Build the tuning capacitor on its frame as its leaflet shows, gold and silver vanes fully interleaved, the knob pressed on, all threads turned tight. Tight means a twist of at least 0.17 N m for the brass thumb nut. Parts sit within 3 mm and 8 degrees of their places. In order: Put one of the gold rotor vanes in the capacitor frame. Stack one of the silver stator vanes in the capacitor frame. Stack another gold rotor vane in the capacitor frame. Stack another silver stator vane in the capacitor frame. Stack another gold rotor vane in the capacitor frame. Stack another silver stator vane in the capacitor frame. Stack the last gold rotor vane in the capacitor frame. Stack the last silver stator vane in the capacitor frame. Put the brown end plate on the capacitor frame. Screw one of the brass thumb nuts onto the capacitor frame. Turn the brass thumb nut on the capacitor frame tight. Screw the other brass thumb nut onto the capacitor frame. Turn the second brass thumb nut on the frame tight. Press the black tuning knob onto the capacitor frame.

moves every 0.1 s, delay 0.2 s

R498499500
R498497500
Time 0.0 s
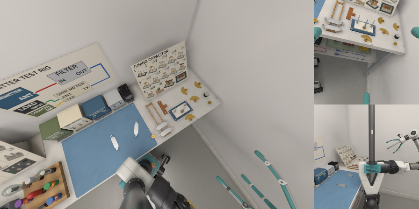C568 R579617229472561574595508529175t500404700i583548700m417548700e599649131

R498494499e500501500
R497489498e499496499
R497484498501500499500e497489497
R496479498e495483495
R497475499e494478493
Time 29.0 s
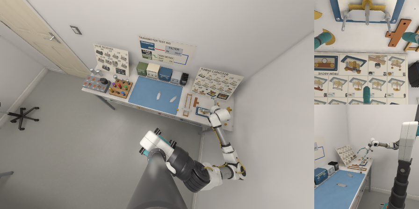C568 R627741344513582556425471560142t500424700i567539700m433539700e627700215

R551498516500490500500t500512500i490494500m509495500
R554499517500486501500t500512500i490494500m509495500
R555503516500483501500t500512500i490494500m509495500
R553508516501482501500t500512500i490494500m510494500
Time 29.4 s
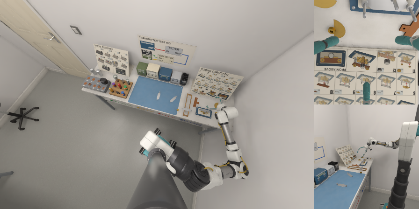C568 R643740349508582556421471554111t500440700i553531700m445532700e629694219

R545521514501482500500t500512500i490494500m510494500
R536534511501482500500t500512500i490494500m510494500
R526544508500482500500t500512500i490494500m510494500
R519546506500483500500t500512500i490494500m510494500
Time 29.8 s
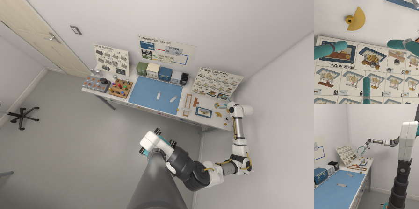C568 R660745355494582557411469534080t500457700i540523700m457525700e630691230

R511539503500486500500t500512500i489494500m511494500
R505529501500489500500t500505500i490494500m511494500
R501515500t500503500i495497500m505497500
Ri497498500m505497500
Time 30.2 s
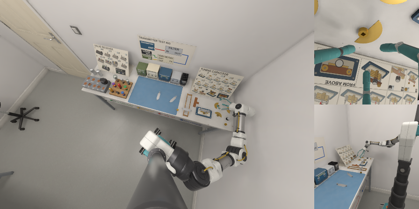C568 R666761357481582555407468516049t500473700i527515700m471517700e626692242

Rt500505499i496498499m505497499
Rt500509498i490494497m510494497
Rt500499500i500501500m501500500
Rt500496501i503502501
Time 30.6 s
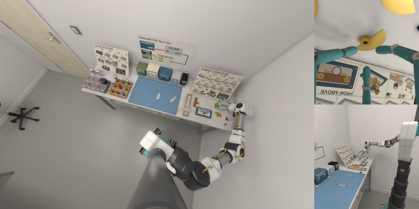C568 R666764357480582554406468512035t500477699i521512699m479512699e626692244

hold
hold
R499498498
Ri501500500
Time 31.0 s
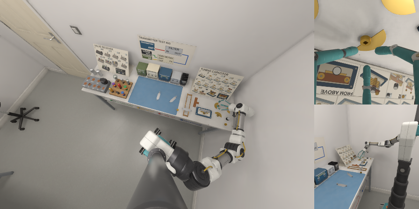C568 R667764357480582554406468513037t500475699i521513699m478513700e626692244

hold
hold
R498505500
R498512501
R498515501
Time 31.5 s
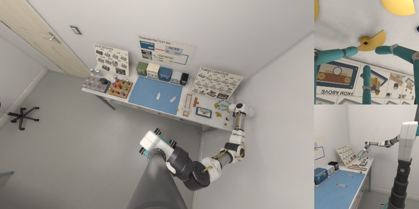C568 R667764357480582554406468513038t500475699i522513699m478513700e626692244

R498512501
R498507500
R498502499
hold
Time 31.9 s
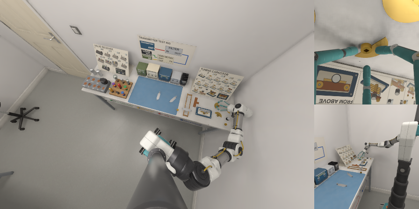C568 R667769357480582554406468513037t500475699i522513699m478513700e624694246

hold
R498500499t500505500i496498500m505497500
Rt500511500i491495500m510494500
Rt500502500i499499500m501499499
R498499500t500503499i496497499m505497498
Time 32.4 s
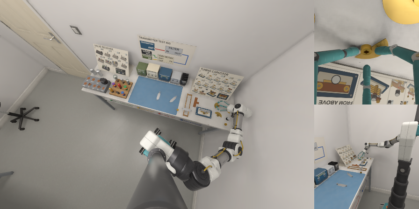C568 R667770357480582554406468513026t500481699i517511699m483510700e624694246

Rm503498498
Rt500504499i495496499m505497499
hold
Rt500504499m502499500
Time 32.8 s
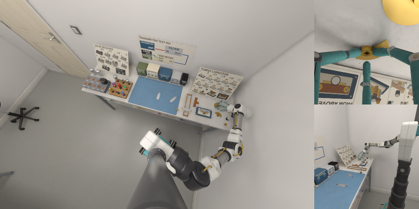C568 R667770357480582554406468513021t500482699i516510699m488507698e624694246

R498492499t500503499
R497482499
R493468496500501499500
R483457491500502499500
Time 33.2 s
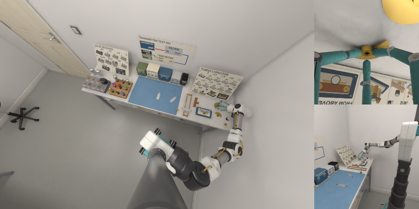C568 R667768357480582554406468513019t500483699i515510699m490506698e625693245

R474454486500509500500e514495453
R467457482500519501500
R461464481500529501500
R456471480501535501500t500504499i496495498e496514450
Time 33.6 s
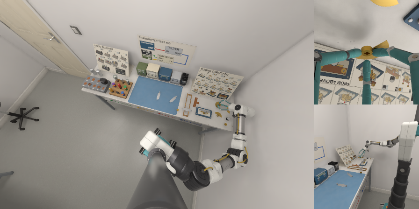C568 R660754353487582555408469523019t500483699i515510699m490506698e629692229

R451478480502539501500i495494498m502499499
R447487478502544502500t500505499i494494497m503498499
R444494477502548501500t500506499i493493497m503498499
R442498477503550501500t500507498i492493497m503498499
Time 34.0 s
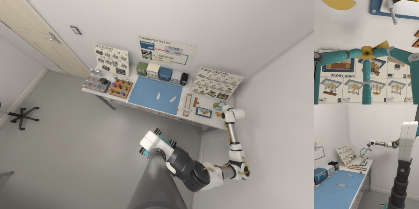C568 R646746345513582556428469562017t500483699i515510699m491505697e627698215

R444499478503551500500
R453499481502544500500i493492497
R464499486501535499500i494491497
R479499492500521499500
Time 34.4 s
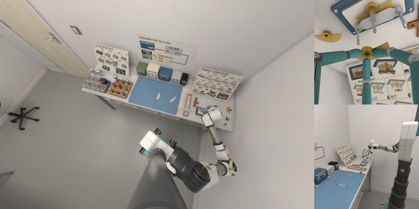C568 R629746336542581542476466591014t500484699i514511699m494503696e616714221

R490500496500510500500
Rt500504499i497492498m497502501
R499500499500501500500t500502500i499494500m495503502
Ri499494499
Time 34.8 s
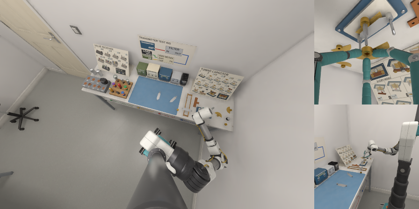C568 R625746333549580533493465593015t500483699i514510699m494504696e612718227

hold
Ri496496498
hold
hold
